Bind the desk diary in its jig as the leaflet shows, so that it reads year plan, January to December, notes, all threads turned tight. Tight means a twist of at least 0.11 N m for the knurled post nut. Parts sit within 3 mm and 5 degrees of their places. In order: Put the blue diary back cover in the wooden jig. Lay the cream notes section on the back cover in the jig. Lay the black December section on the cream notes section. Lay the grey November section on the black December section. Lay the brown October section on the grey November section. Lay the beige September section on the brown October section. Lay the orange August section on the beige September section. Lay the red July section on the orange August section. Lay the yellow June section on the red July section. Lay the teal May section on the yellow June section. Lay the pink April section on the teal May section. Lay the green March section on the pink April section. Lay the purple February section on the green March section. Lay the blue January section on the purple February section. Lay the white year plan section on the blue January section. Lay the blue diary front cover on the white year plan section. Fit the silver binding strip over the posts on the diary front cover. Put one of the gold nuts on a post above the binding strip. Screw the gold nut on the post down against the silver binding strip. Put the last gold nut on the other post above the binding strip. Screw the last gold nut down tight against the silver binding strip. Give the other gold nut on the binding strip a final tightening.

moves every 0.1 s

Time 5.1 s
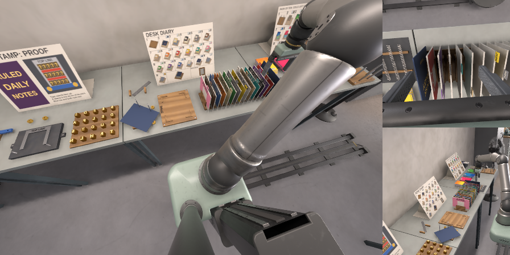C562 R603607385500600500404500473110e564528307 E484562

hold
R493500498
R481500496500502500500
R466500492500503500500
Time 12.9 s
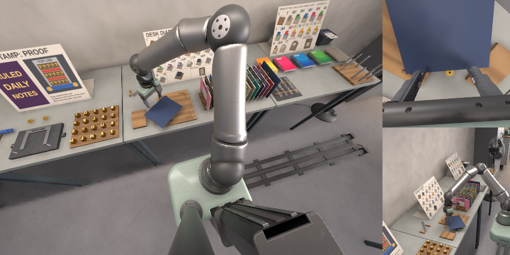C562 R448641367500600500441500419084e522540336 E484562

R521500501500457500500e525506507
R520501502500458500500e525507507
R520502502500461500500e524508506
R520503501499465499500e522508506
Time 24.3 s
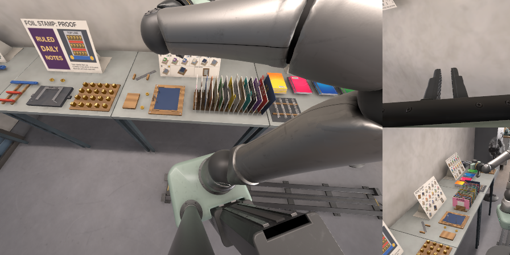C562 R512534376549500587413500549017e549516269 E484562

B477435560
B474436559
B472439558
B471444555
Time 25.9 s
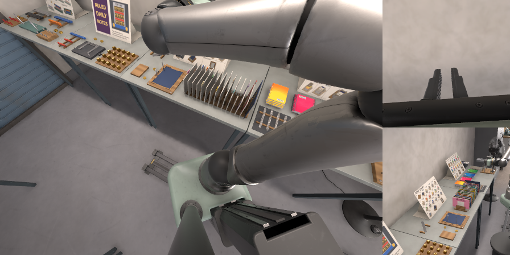C562 R512534376549500587413500549017e553516269 E484562

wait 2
E501496
E506476
E514446
E521418
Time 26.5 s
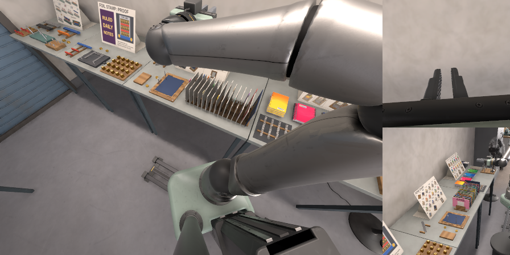C557 R515536374551500586414500551017e553518266 E485557

E524405
E522415
E515443
hold
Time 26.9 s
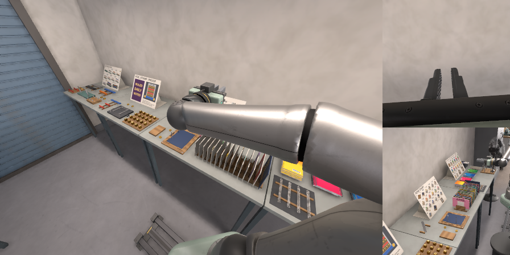C538 R528543367558500581419500558017e556525257 E490538

hold
hold
hold
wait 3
R500502500
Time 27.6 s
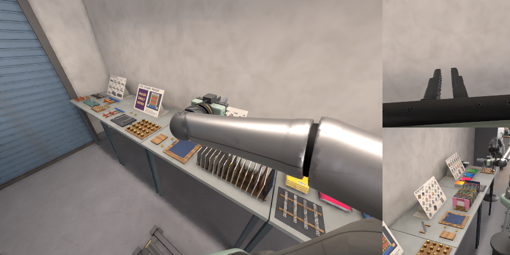C534 R530544366560500580420500560017e557526255 E491534

R500507500e500507500
R500512500e500514500
R500517500e500519500
R500521500e500520500
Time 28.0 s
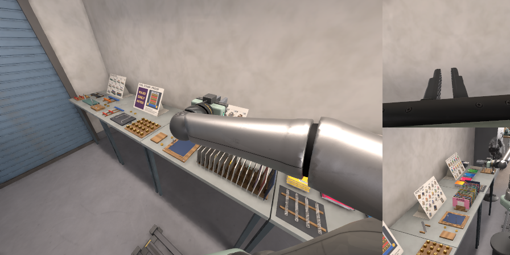C534 R530544366560500580420500560017e557526255 E491534

R500525500e499521500
R500525500e499521500
R500524500e499521500
R500522500e500521500
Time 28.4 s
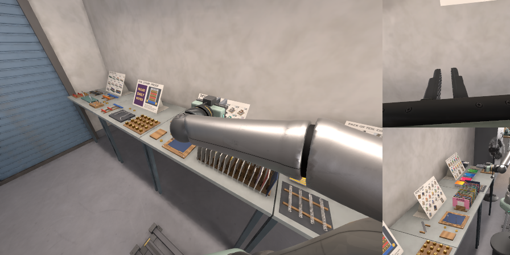C534 R530546366560500580420500560017e556526255 E491534

R500521500e500521500
R500520500e500521500
R500521500e500521500
R500520500e500521500
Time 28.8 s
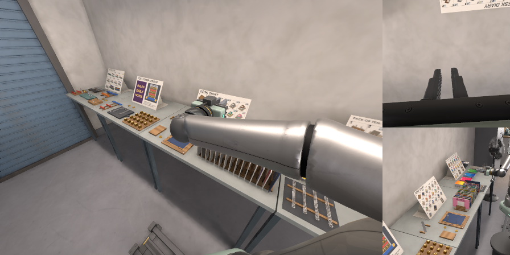C534 R530546366560500580420500560017e556527255 E491534

R500520500e500521500
R500521500e500521500
R500521500e500521500
R500521500e500521500
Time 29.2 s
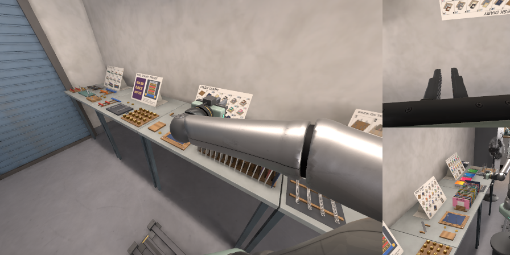C534 R530546366560500580420500560017e556526255 E491534

R500520500e500521500
R500521500e500521500
R500521500e500521500
R500521500e500521500
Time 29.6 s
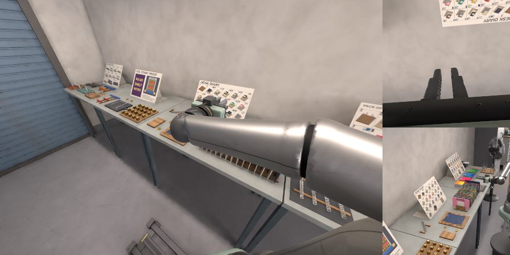C534 R530546366560500580420500560017e556526255 E491534

R500521500e500521500
R500520500e501521500
R500517500e501521500
R500512500e502519500
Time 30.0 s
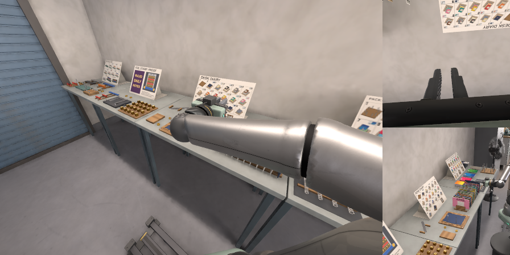C534 R530545366560500580420500560017e556526255 E491534

R500507500e501511500
hold
hold
hold
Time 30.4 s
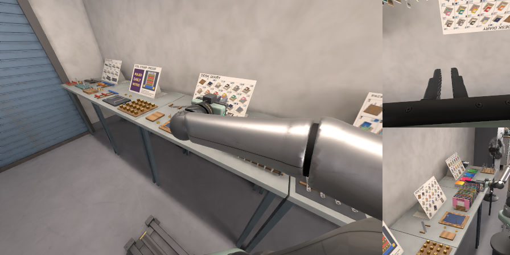C534 R530544366560500580420500560017e557526255 E491534

hold
hold
R500502500
R500506500e500507500
R500512500e500513500
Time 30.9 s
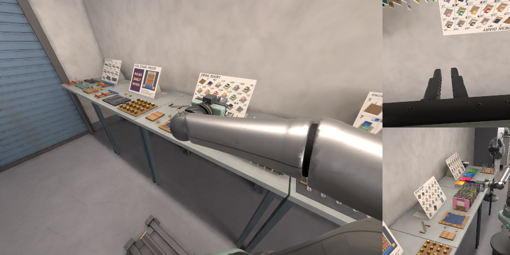C534 R530544366560500580420500560017e556526255 E491534

R500516500e500518500
R500520500e500520500
R500525500e499521500
R500526500e499520500
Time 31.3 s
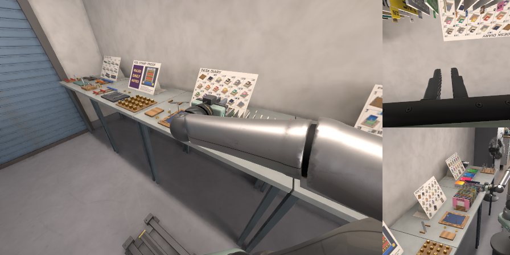C534 R530545366560500580420500560017e556525255 E491534

R500523500e499520500
R500520500e500520500
R500520500e500520500
R500521500e500520500
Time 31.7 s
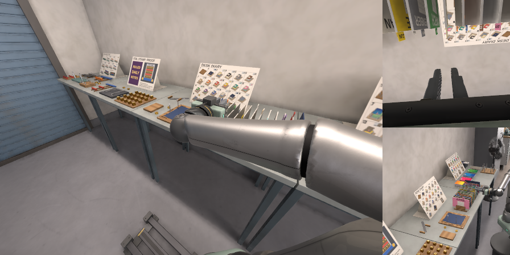C534 R530546366560500580420500560017e556526255 E491534

R500520500e500520500
R500520500e500520500
R500520500e500520500
R500520500e500520500
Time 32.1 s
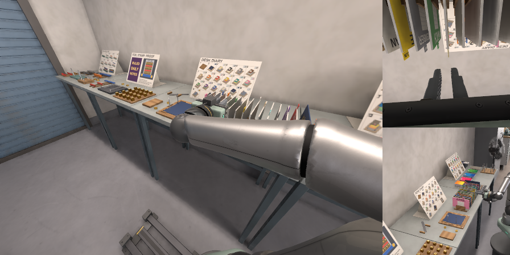C534 R530546366560500580420500560017e556525255 E491534

R500519500e500520500
R500520500e500520500
R500520500e500520500
R500520500e500520500
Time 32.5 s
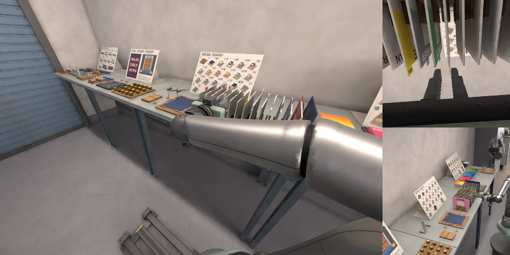C534 R530546366560500580420500560017e556526255 E491534

R500519500e500520500
R500519500e500520500
R500520500e500520500
R500520500e500520500
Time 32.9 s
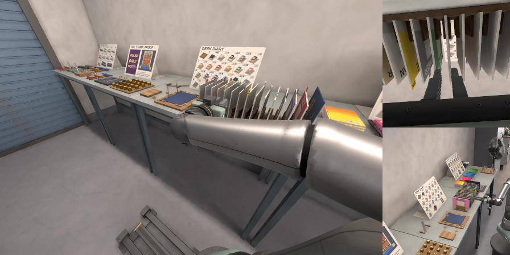C534 R530546366560500580420500560017e556526255 E491534

R500519500e501520500
R500517500e501520500
R500513500e502519500
R500507500e501512500
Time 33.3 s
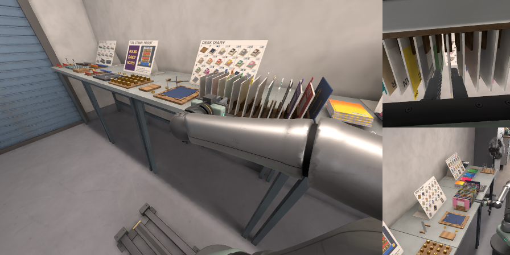C534 R530544366560500580420500560017e557525255 E491534

hold
hold
hold
hold
R501502505500499500500
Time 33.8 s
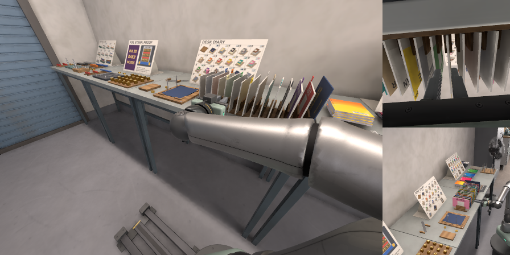C534 R530544366560500580420500560017e557526255 E491534

R502503511500498500500
R505502513500498500500
R508501514
R509500513
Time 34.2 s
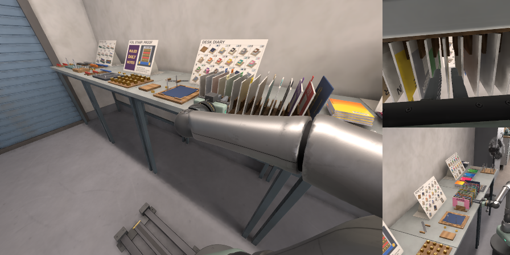C534 R532545372558500582418500558017e555526256 E491534

R508500512
R505500507
hold
hold
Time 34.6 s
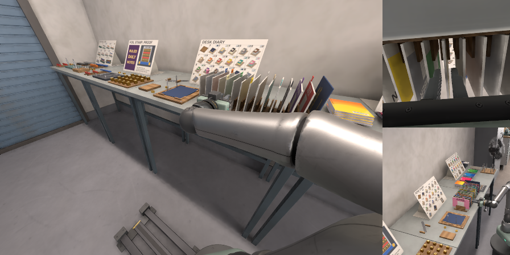C534 R535545375558500582418500558017e554525256 E491534

R500500500500500500484
hold
hold
hold
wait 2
